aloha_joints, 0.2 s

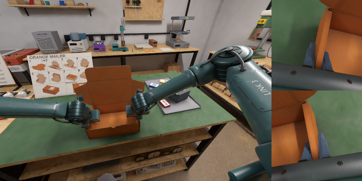R joints 105 27 -126 111 -122 59 -79, 498 -116 25, 49 -4 -87, -7 -100 0, 9. L joints 105 29 -126 109 -122 54 -89, 512 118 25, 50 -3 -87, -7 -100 0, 9. Torso joints 406. Base. Camera 113 -20 471, 79 -20 -58, -24 -97 0
[1.827, 0.511, -2.206, 1.904, -2.129, 0.940, -1.557, 0.08, 1.828, 0.477, -2.200, 1.939, -2.129, 1.038, -1.373, 0.09, 0.406, 0.000, 0.000, 0.000]

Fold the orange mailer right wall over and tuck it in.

[1.810, 0.501, -2.209, 1.899, -2.159, 0.946, -1.522, 0.00, 1.823, 0.481, -2.206, 1.943, -2.157, 1.032, -1.367, 0.07, 0.406, 0.001, -0.024, 0.031]
